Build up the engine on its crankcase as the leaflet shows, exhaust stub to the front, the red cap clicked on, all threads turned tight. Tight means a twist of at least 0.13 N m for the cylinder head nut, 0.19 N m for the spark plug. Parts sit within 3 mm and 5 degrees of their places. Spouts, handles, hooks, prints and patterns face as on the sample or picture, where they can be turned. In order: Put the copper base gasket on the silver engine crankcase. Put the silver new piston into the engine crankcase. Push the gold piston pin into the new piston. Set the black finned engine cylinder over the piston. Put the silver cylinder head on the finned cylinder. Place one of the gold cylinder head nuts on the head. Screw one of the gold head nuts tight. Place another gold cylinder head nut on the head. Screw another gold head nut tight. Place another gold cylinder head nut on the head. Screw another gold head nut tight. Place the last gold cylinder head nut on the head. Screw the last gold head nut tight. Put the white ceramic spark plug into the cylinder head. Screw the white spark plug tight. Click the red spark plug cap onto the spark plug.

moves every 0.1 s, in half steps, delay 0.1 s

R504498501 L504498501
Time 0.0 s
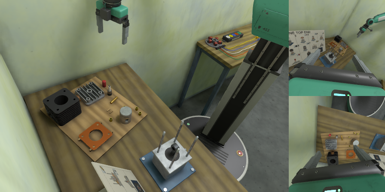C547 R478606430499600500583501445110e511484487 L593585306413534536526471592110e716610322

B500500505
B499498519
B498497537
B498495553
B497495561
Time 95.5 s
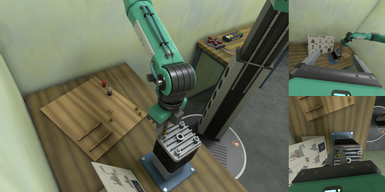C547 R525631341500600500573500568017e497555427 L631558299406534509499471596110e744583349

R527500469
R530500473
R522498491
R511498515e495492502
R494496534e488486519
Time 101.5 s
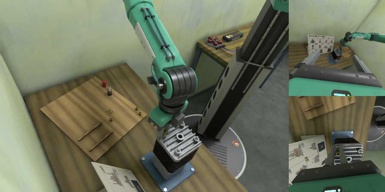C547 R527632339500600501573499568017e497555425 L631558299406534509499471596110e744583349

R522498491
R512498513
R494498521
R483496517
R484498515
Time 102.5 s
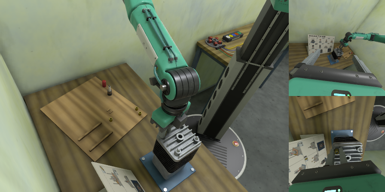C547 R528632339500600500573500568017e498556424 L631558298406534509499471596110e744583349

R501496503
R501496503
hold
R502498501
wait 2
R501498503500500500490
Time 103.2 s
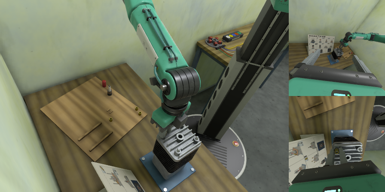C547 R528632339500600500573500568017e498556424 L631558298406534509499471596110e744583349

hold
hold
hold
R504498501500508500500
R504498501500524500500
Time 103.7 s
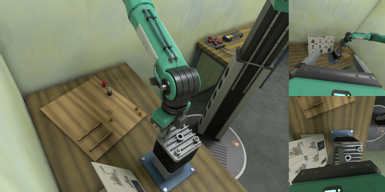C547 R528632339500600500574500568012e498556424 L631558298406534509499471596110e744583349

R504498501500550500500
R504498501500580500500
R503498503500598500500
R504498501500604500500
R504498501500606500500
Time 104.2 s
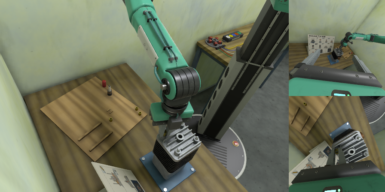C547 R528632339499600500600501502012e500560426 L631558298406534509499471596110e744583349

R504498501500608500500e512520502
R502498501500496500500
hold
hold
hold
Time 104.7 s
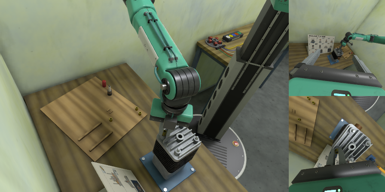C547 R528632339499600500599501484012e500561426 L631558298406534509499471596110e744583349

hold
R502498501500520500500
R502498501500538500500
R503498503500530500500
R503498503500514500500
hold
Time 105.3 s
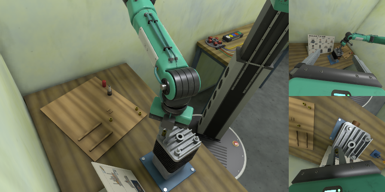C547 R528632339499600500595501469012e501562427 L631558298406534509499471596110e744583349

hold
R504498501500500500511
R504498501500498500500
hold
hold
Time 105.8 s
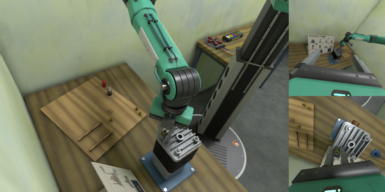C547 R528632339500600500595500468023e501562426 L631558298406534509499471596110e744583349

R499498502
hold
hold
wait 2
R500480504500490500500
R497464507499482502500
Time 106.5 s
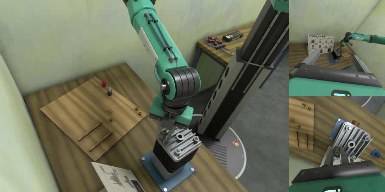C547 R528632339500600500595500469023e500561427 L631558298406534509499471596110e744583349

R490462520499478504500
R481472538498476506500
R481492555499470508500
R483510568498464510500
R489530579498450516500
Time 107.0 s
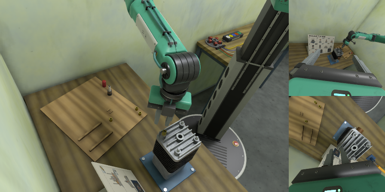C547 R524626347495600499600505492023e495553436 L631558298406534509499471596110e744583349

R492542583500436522500
R496550580503428525500
R497548570505426527500
R498544561508424529500
R498540555512426530500
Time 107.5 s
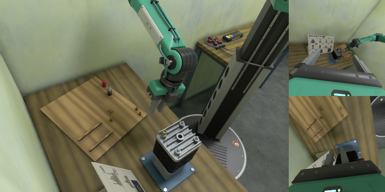C547 R522637366478597493587523544023e493549446 L631558298406534509499471596110e744583349

R498540555516428532500
R499542553518428532500
R501546554521428534500
R500548556525432535500
R498556561527434536500
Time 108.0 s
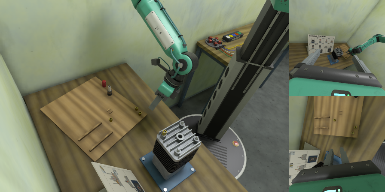C547 R521648380458589485531529590023e494551449 L631558298406534509499471596110e744583349

R499564566528438534500
R496572567527446531500
R492574561522458526500
R489564545516470519500e517532489
R489548528510482512500
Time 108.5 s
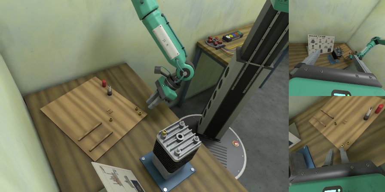C547 R520666396442579480475506597023e499560449 L631558298406534509499471596110e744583349

R491526512504492506500
hold
hold
hold
hold
hold
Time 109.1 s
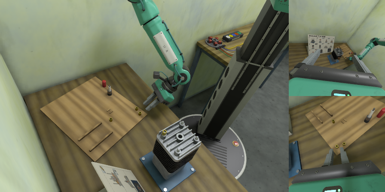C547 R518673399439577478467500594023e500563448 L631558298406534509499471596110e744583349

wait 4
R491512496
R479528492500502500500
R474536490
R474534490
R479528492
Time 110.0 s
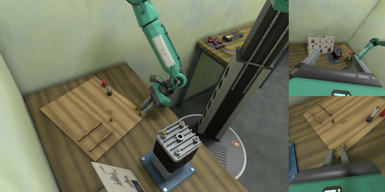C547 R514679398439577479467500595023e502566446 L631558298406534509499471596110e744583349

R484520496
R492510499
hold
hold
R502498501500500500486
hold
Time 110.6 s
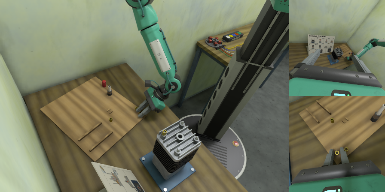C547 R511683396439577479467500595023e503567445 L631558298406534509499471596110e744583349

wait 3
R502498501500500500496
hold
hold
R504478500
R510458495
R520442486500498500500
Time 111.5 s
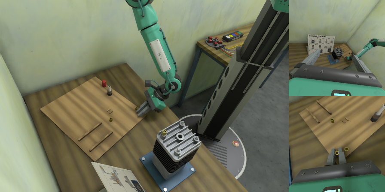C547 R511680396439577479467500595012e501564446 L631558298406534509499471596110e744583349

R534436479500496500500
R551430466500492500500
R564426456500490500500
R570426450500488500500
R572428446500484500500e500500466
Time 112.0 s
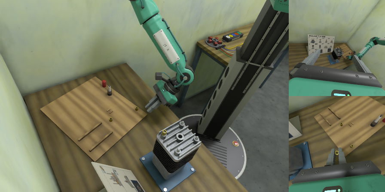C547 R521665389441577476463500593012e499561445 L631558298406534509499471596110e744583349

R573432442500482500500
R574434440501480498500
R575436438500480500500
R571436437500478500500
R570436434499480502500
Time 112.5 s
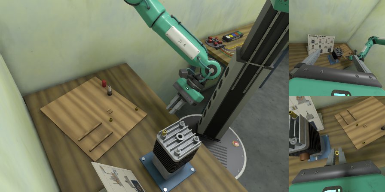C547 R540647373446578467448500585012e500563436 L631558298406534509499471596110e744583349

R567436431499482502500
R564440428497484501500
R557442423498486499500
R538450427500490500500
R521462433499492502500
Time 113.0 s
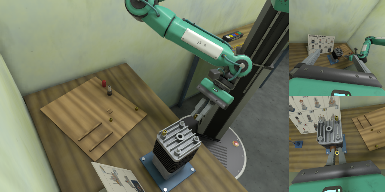C547 R559629352452577458434500575012e506567418 L631558298406534509499471596110e744583349

R505476448
R494486464498496499500e498486476
R490492477
R490494486
R495496492
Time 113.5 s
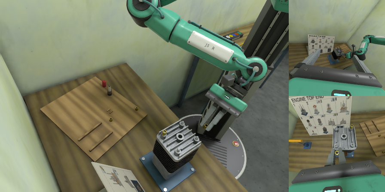C547 R559625341453577456432500573012e507565412 L631558298406534509499471596110e744583349

R498498495
R499498497
hold
hold
hold
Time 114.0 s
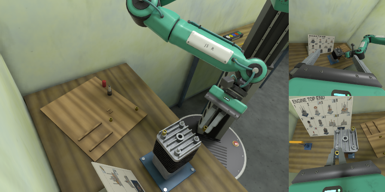C547 R558624339453577456432500573012e507565412 L631558298406534509499471596110e744583349

hold
hold
R500500504
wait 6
R488500491
R477504481
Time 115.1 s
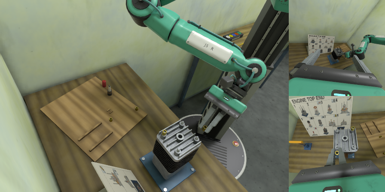C547 R558625339453577456432500573012e506565412 L631558298406534509499471596110e744583349

R476508478
R481508482
R489508489
R497508497
R499510502
